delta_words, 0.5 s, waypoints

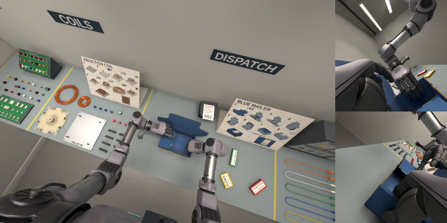R 152 888 69, -9 100 0, -98 -9 19, 3, tips 15 34 124, 21 53 125, 5 51 125, -11 50 121, -29 52 109. L 18 814 151, 70 68 -20, -66 73 19, 46, tips 15 -5 124, 24 -90 126, 5 -44 74, -11 -40 66, -27 -38 59. Base. Camera 1788, 0 93 36, 100 0 0

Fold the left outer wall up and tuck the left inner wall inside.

R left 2 down 4 near 1 tipaway 0 close 3t502530487i498481490m500494497r500497499l499500500 L left 14 up 16 away 3 tipaway 0 open 5t500504500i500500500m500500500r500500499l500500500 B500500500
